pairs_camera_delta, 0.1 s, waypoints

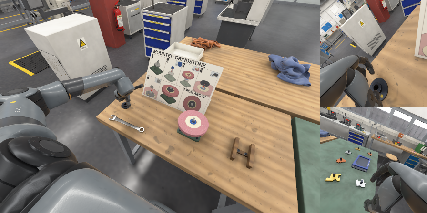R 550 279 339, 28 51 81, 76 40 -52, 47, tips 17 15 123, 26 79 125, 6 79 125, -15 79 121. L -216 -30 831, 1 67 75, 64 57 -52, 26, tips 17 -17 108, 27 -76 109, 6 -44 75, -13 -40 67. Base. Head 26 49. Camera 1493, 0 -66 -75

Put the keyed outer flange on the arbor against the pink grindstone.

R: position x=-1 y=+0 z=+1 grip=+1 thumb thumb_x=+0 thumb_y=+0 thumb_z=+0 index index_x=+0 index_y=+0 index_z=+0 middle middle_x=+0 middle_y=+0 middle_z=+0 ring ring_x=+0 ring_y=+0 ring_z=+0 | L: position x=-1 y=+6 z=+0 grip=-1 thumb thumb_x=+0 thumb_y=+0 thumb_z=+0 index index_x=+0 index_y=+0 index_z=+0 middle middle_x=+0 middle_y=+0 middle_z=-1 ring ring_x=+0 ring_y=+0 ring_z=+0 | base forward=+0 left=+0 turn_left=+0.0 | head pan=+0.0 tilt=-0.2
